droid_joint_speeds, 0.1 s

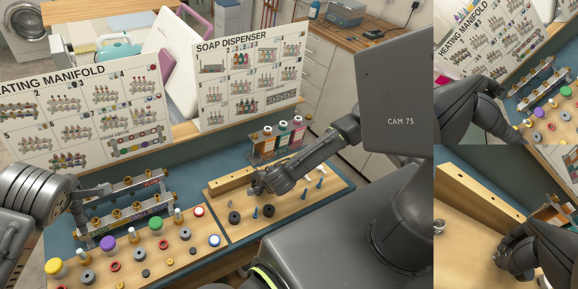R joints 79 36 -121 114 25 -74 118, 459 -135 32, 0 0 -100, 97 -26 0, 8, tips 13 29 104, 20 49 105, 5 50 105, -8 34 53, -18 33 48. L joints 136 96 -116 134 78 -79 39, 401 348 332, 0 0 -100, -100 0 0, 81, tips 13 10 103, 18 -89 104, 3 -90 105, -11 -90 102, -24 -88 86. Torso joints 829. Base. Camera 17 250 794, 64 -33 -69, -45 -89 1

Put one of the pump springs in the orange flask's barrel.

[0.03, 0.02, 0.00, 0.03, 0.02, 0.02, -0.05, 1.00, 0.000, 0.000, 0.000, 0.000, 0.000, 0.000, 0.000, 0.000, 0.000, 0.000, 0.000, 0.000, 0.000, 0.000, 0.000, 0.00, 0.00, 0.00, 0.00, 0.00, 0.00, 0.00, 0.00, 0.000, 0.000, 0.000, 0.000, 0.000, 0.000, 0.000, 0.000, 0.000, 0.000, 0.000, 0.000, 0.000, 0.000, 0.000, 0.000, 0.000, 0.000, 0.00]
